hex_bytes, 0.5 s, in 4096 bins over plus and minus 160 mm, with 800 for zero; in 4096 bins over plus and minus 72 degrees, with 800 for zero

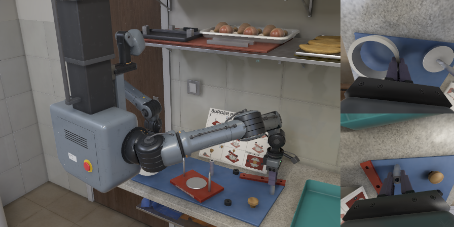R 423 873 1334, 0 100 0, -45 0 -89, 21. L -101 892 1559, 1 100 0, 63 -1 78, 8. Base. Camera 951, -1 38 93, 100 3 0

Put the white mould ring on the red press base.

800800800800800800E3842351B5207FF8076D9FFF800800800
